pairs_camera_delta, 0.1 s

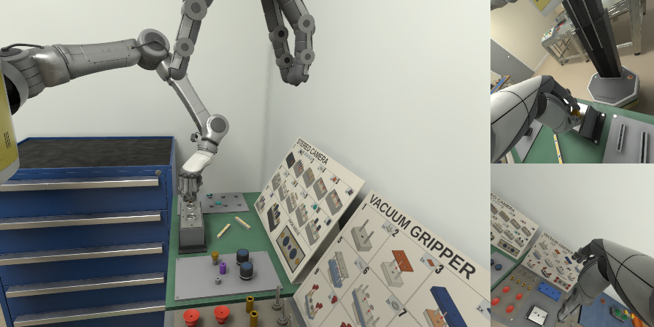R -10 -101 326, -4 95 32, 98 -2 19, 104, tips 9 -10 133, 25 112 135, 7 113 135, -11 113 131. L -170 104 972, -3 95 31, 50 -26 83, 4, tips 17 -39 134, 27 -63 136, 6 -54 131, -12 -47 60. Base. Camera 509, 4 -95 -32

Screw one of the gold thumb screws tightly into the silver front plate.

R: position x=+0 y=+0 z=+0 | L: position x=-2 y=+1 z=+0 rotation rx=-0.6 ry=+26.9 rz=+9.3 grip=-4 thumb thumb_x=+7 thumb_y=-28 thumb_z=-12 index index_x=-5 index_y=+19 index_z=-8 middle middle_x=+0 middle_y=+7 middle_z=-4 ring ring_x=+0 ring_y=+0 ring_z=+0 | base forward=+0 left=+0 turn_left=+0.0
